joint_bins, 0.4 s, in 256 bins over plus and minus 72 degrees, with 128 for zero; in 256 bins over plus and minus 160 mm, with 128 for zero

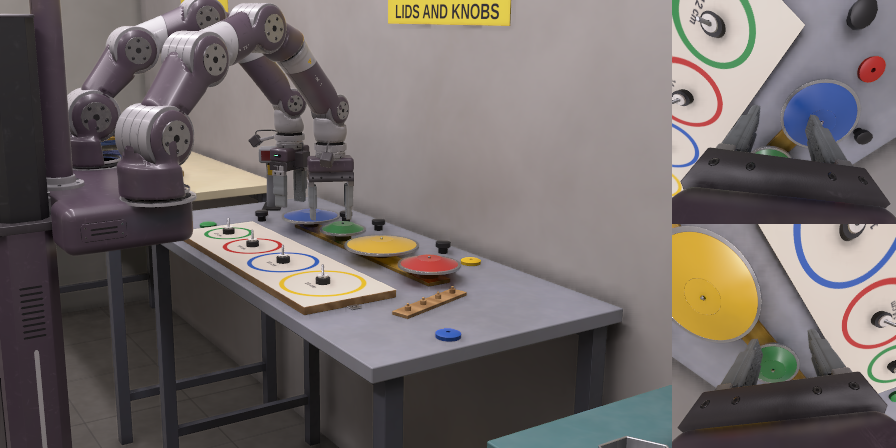R joints -20 39 21 76 0 44 -45, 502 -29 86, 0 0 -100, -91 42 0, 65. L joints -5 36 19 85 0 40 -59, 503 153 85, 0 0 -100, 89 45 0, 65. Torso joints 623. Base. Camera -447 -1621 512, 50 83 -24, 86 -52 -1

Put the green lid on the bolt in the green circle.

131 140 121 114 127 137 100 177 120 142 121 110 128 139 107 177 128 128 128 128
